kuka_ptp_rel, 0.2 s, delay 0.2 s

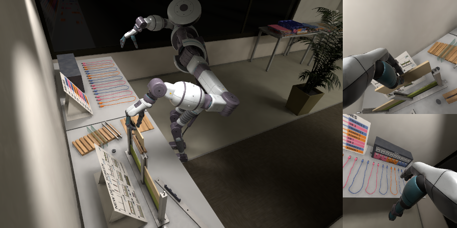R joints 21 86 9 132 -113 70 -136, 562 -407 351, 0 0 -100, 100 0 0, 119, tips 21 -14 152, 30 130 154, 6 130 155. L joints 137 119 -95 113 72 -74 17, 402 769 374, -2 5 -100, -91 -42 -1, 2, tips 21 -47 153, 30 -69 155, 6 -70 154. Torso joints 482. Base. Camera 309 1618 1150, -9 -77 -63, -100 5 8

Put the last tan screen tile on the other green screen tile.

L: PTP_REL {A1 -0.73, A2 1.09, A3 -2.16, A4 0.81, A5 -1.51, A6 3.56, A7 1.20}
L: GRIP(0.2)
